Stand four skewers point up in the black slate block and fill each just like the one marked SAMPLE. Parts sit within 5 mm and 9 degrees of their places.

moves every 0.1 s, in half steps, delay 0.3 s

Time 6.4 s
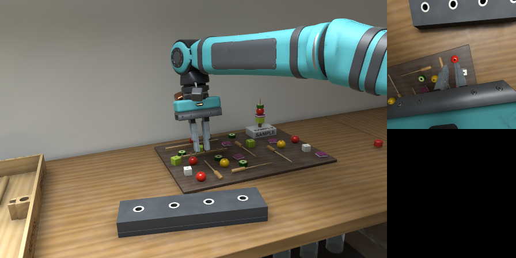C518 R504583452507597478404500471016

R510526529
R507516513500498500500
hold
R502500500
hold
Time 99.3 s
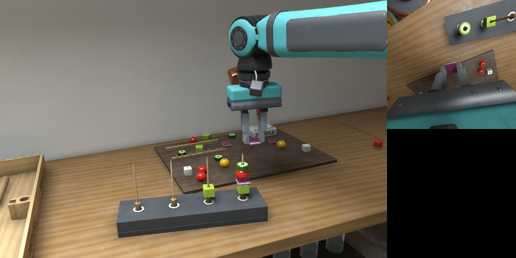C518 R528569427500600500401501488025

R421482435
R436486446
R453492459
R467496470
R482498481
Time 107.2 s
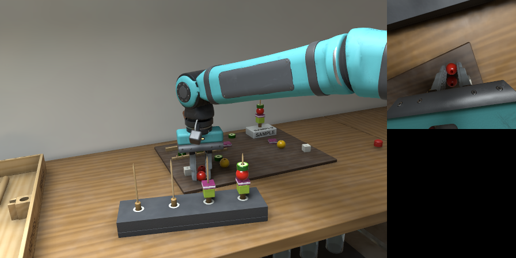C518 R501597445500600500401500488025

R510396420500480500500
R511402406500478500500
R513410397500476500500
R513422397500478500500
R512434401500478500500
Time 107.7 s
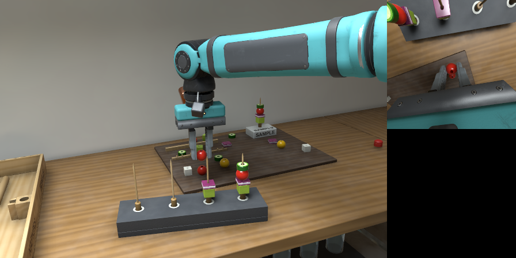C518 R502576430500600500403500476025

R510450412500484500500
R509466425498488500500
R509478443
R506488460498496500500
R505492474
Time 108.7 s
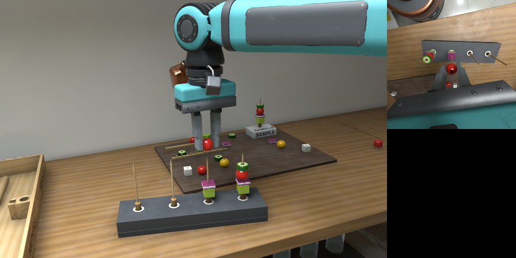C518 R505564408500600500407500463025

R502514500
R502522500
R502524500
R502528498
R502532498
R502544498
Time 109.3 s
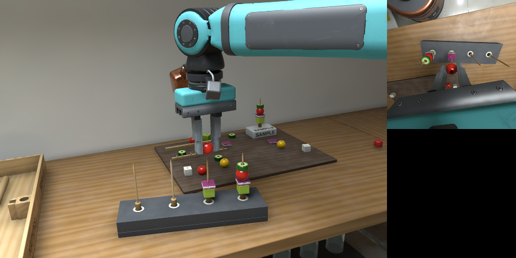C518 R505568408500600500407500463025

R502554498
R502554498
R502548498
R502534498
R502524498
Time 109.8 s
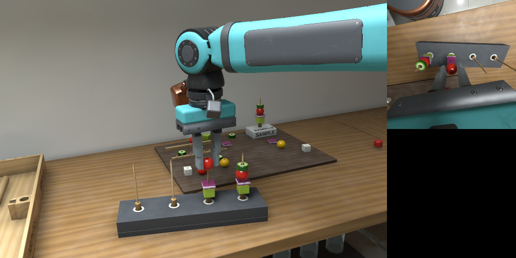C518 R504577408500600500407500463025

hold
hold
hold
hold
R504498499502500500514
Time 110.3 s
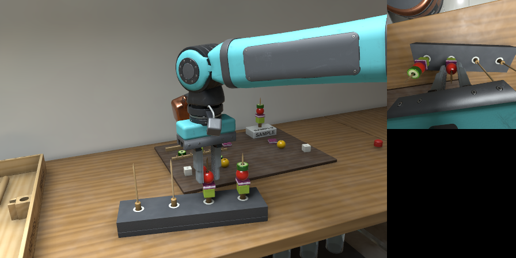C518 R504582408500600500407500463025

hold
hold
R502498498500500500500
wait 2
R499478504
R497460517
R492456549500496500500
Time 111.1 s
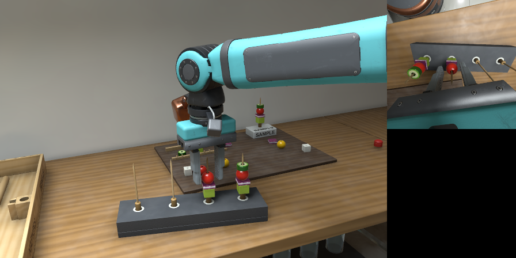C518 R505582408500600500407500463039

R489468584500492500500
R489486613500488500500
R492500626500486500500
R501508633500484500500
R507514633500484500500
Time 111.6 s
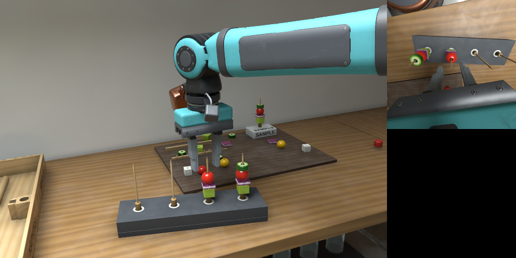C518 R503576420500600500408500460039

R516520634502484500500
R523524632502486500500
R531530628502486500500
R536532625502486502500
R540536614502486502500
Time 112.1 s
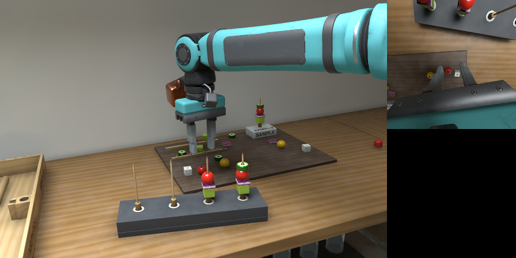C518 R503579445500600499413500450039

R542538602500488500500
R540538582500490500500
R533536562
R524532538502496500500
R515524521
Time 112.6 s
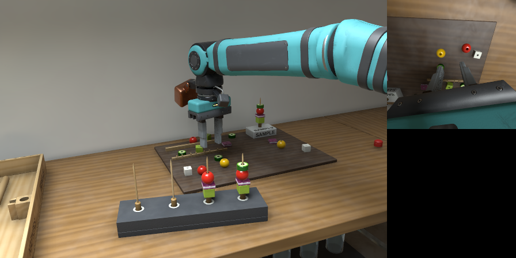C518 R511587470500600500418500442039

R508516509
hold
hold
hold
hold
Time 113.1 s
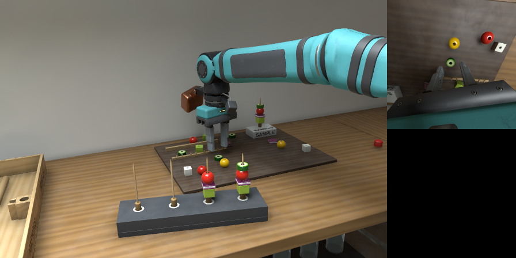C518 R514593477500600500420500440039

R502510498
R502522498
R502532498
R502532498
R504526497
R504516499
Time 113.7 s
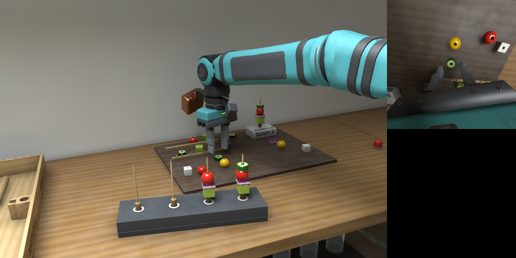C518 R514596477500600500420500440039

R502508500
R502502500
hold
R502498498500500500482
hold
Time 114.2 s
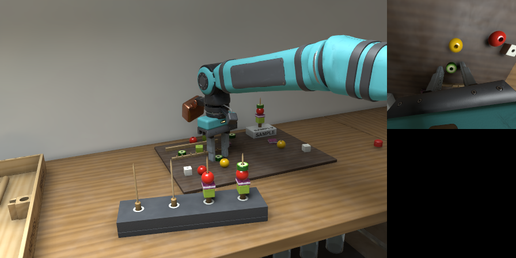C518 R514601477500600500420500440039

hold
hold
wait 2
R501474496
R502450489500496500500
R497422468500484502500
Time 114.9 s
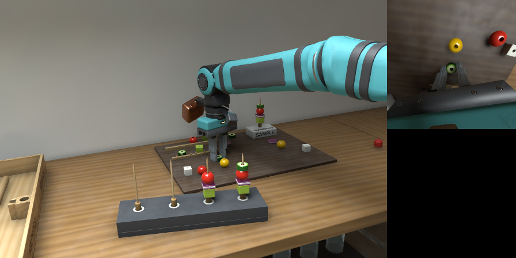C518 R514601477500600500420500440023

R494410440500472502500
R490408412500462500500
R486412393500458500500
R485424380500456500500
R484432373500454500500
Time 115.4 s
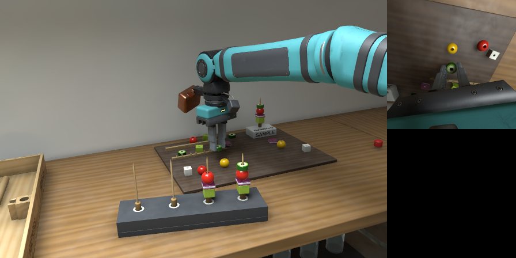C518 R513587469500600500428500430023

R484438366500454500500
R484442364498456500500
R484448362498458500500
R482452365498458500500
R483460371498462500500
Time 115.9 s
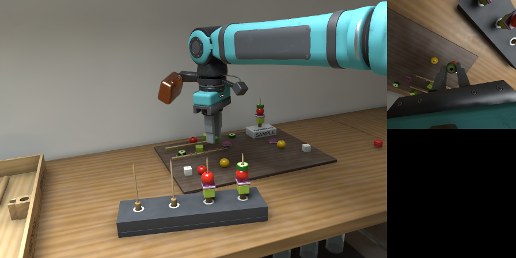C518 R509573443500600501454501411023

R485466380498466500500
R489476396498472500500
R490482414498478500500
R492488434
R495494454
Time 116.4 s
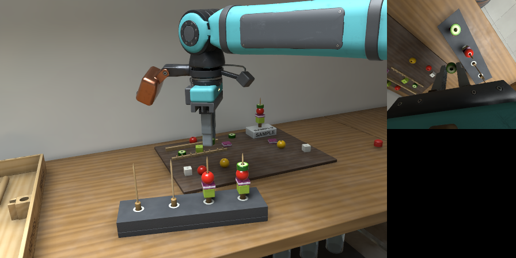C518 R506565416500600500481500402023

R498496472
hold
hold
hold
R502506498
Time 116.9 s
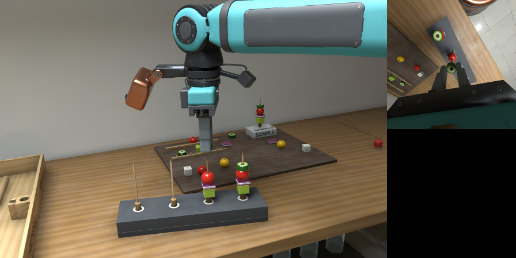C518 R504564408500600500485500401023

R502514498
R502522498
R502524498
R502528500
R502530500
R504536497
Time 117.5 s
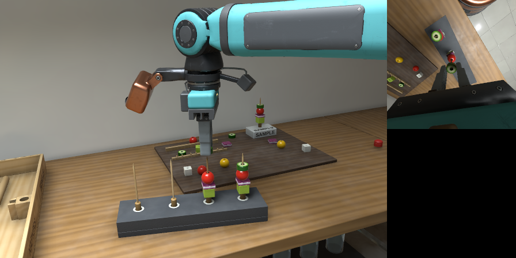C518 R504567408500600500485500401023

R504538497
R502532498
R502520498
R502510498
hold
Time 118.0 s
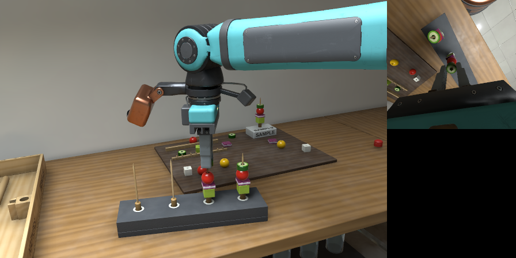C518 R504575408500600499485500401023

hold
hold
R502498500500500502514
hold
hold
hold
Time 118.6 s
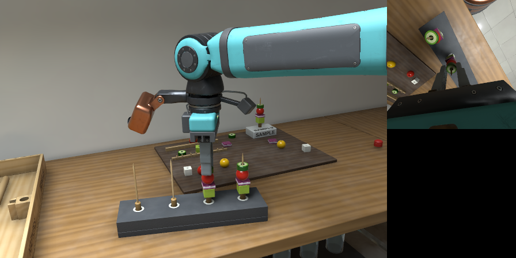C518 R504577408500600500485500401023

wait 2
R502474498
R502448500502498500500
R502422508502496500500
R503412524500490500500
R504434558500478500500
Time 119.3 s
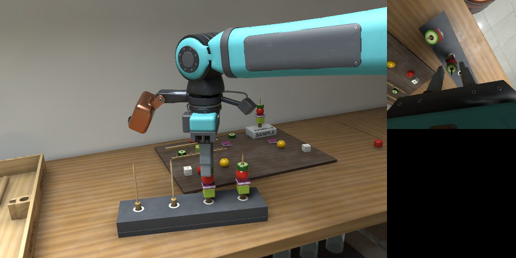C518 R504575408500600500485500401037

R506464595500464500500
R505494622500456500500
R506512636500456500500
R507520640500458500500
R507524642502458500500
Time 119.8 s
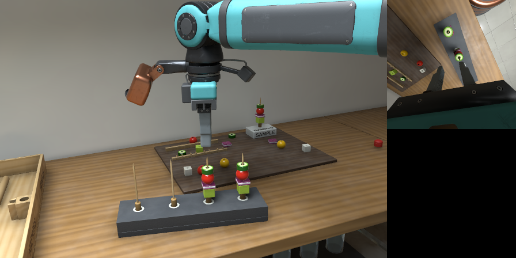C518 R505562419500600500499500400037

R507528642502460500500
R507530640502460500500
R507532640502460500500
R507534640502462500500
R506536638500462500500
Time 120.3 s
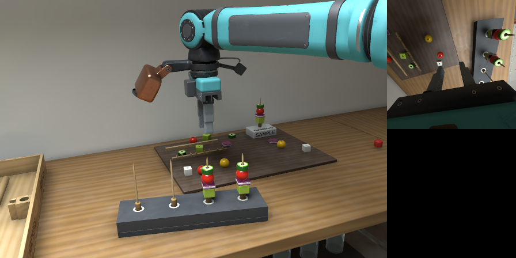C518 R505568452499600500533500405037

R506538638500462500500
R506538638500462500500
R506540638502460500500
R506542638502460500500
R505546634502460500500
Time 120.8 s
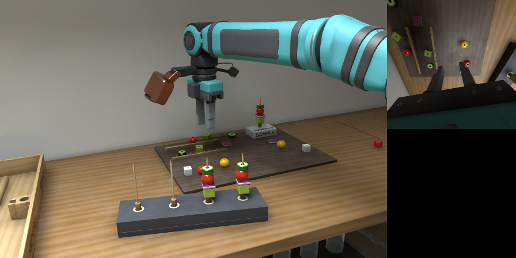C518 R506575478499600499556500417037

R506546625502462500500
R505546611502462500500
R505542591502466500500
R504538569502472500500
R503532544500482500500
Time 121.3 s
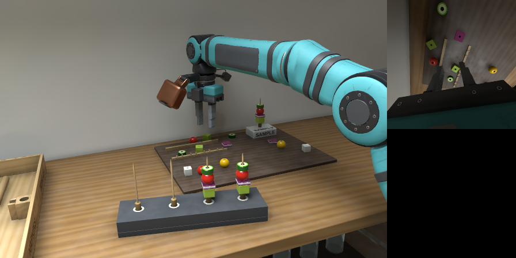C518 R507586508500600500579500438037

R503526526500490500500
R502516512
hold
hold
hold
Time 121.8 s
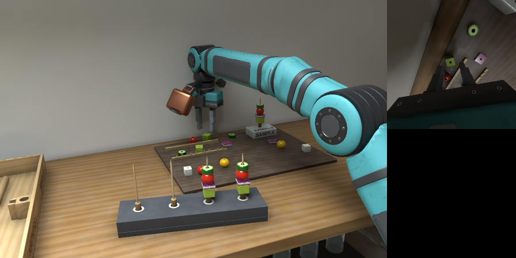C518 R507592518500600499586500449037

R502508500
R504516499
R504522497
R504522497
R502518498
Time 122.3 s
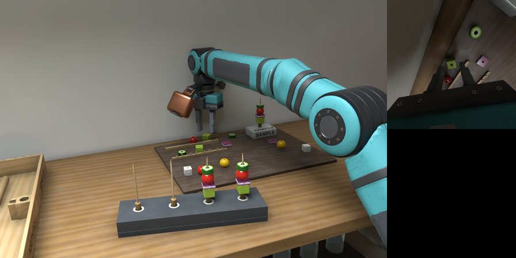C518 R507595519500600500586500449037

hold
R502504498
hold
R502500498
hold
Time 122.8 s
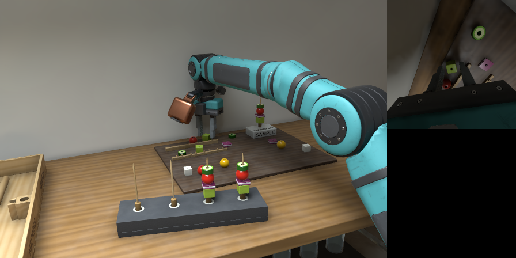C518 R507598519500600500586500449037

R502498500500500500482
hold
hold
R502496498
hold
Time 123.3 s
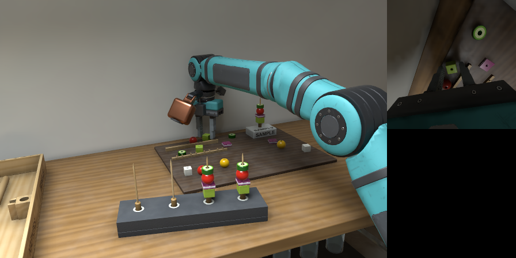C518 R507599519500600500586500449022

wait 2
R502478491
R500458480
R494442450
R488438421
R482440395
R479444382500502500500
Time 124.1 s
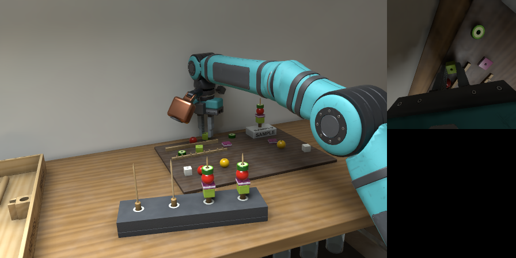C518 R507595517500600499586500449022

R478448376500512500500
R478452374500520500500
R477454372500528500500
R477454372500530500500
R479456372500534500500
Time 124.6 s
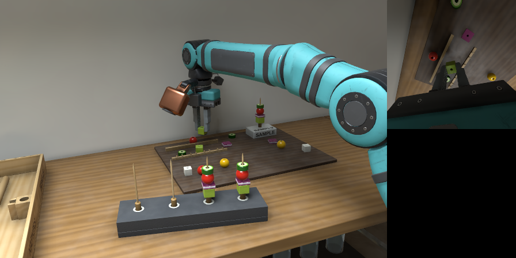C518 R503584495500600500584500446022

R477456372498534500500
R479458372498536502500
R477458370498536502500
R478460368500538502500
R478462368500540500500
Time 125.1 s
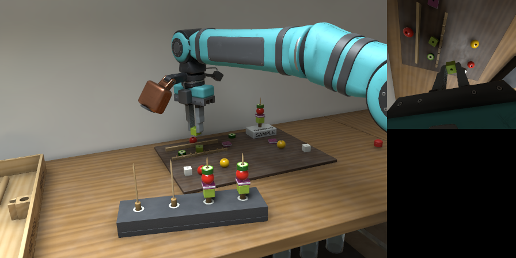C518 R498575469501600500570500428022

R477464370500540500500
R477466370498540500500
R477468370498540500500
R479470370498540500500
R480474375500536502500
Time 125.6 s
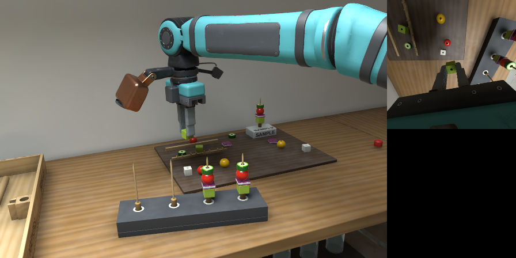C518 R493568442500600500547500412022

R482476385500534502500
R483484401500528502500
R487488419498522500500
R490492441498516500500
R495494456500510500500
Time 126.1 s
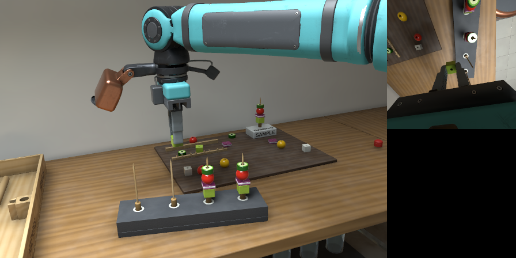C518 R487563415500600501520500402022

R499494474500506500500
hold
R501498496
hold
hold
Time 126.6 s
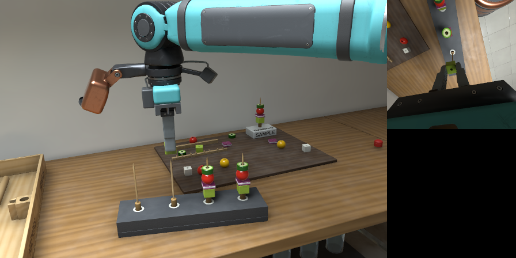C518 R486562406500600500512500401022

hold
R502506498
R504514497
R504522497
R504524497
R502528500
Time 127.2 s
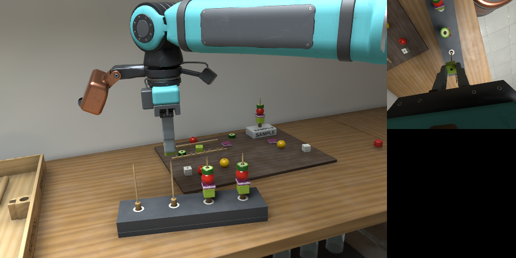C518 R486563406500600500512500401022

R502534500
R502548498
R502560498
R502566498
R502568498
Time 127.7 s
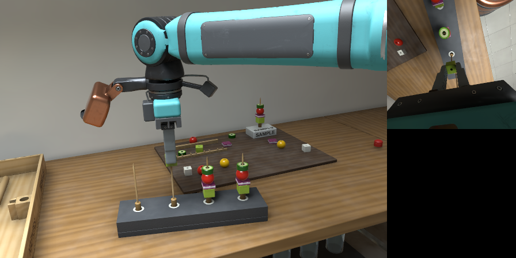C518 R486572406500600500512500401022

R502562498
R504554497
R502538498
R502526498
R502512500
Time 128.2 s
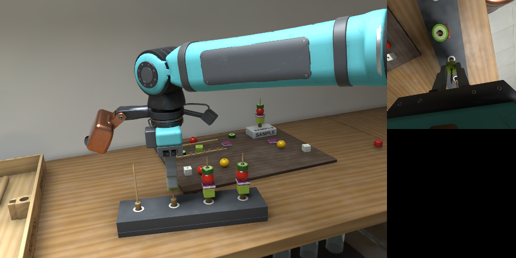C518 R486585406501600500512500401022

hold
hold
hold
R502498498500500500514
hold
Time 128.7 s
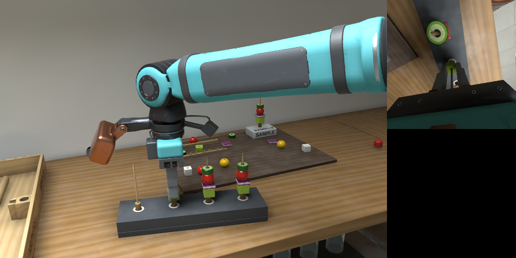C518 R486588406500600500512500401022

hold
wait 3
R504472499
R511448504
R529422521
R547412539500502502500
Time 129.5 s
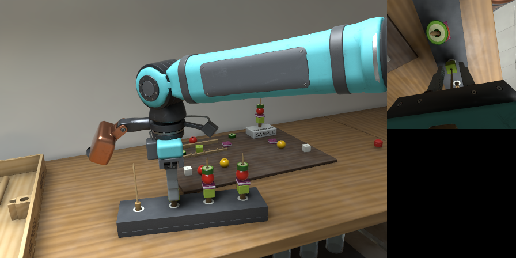C518 R486588406501600500512500401036

R570412559
R585418574500504500500
R594432587
R595446594
R597460600502504500500
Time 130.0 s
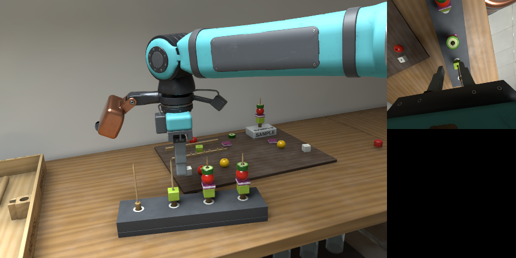C518 R494573413500600500511500401036

R598470606502504500500
R598480608
R599490610502504498503
R595498613502504498500
R594506615502504498500
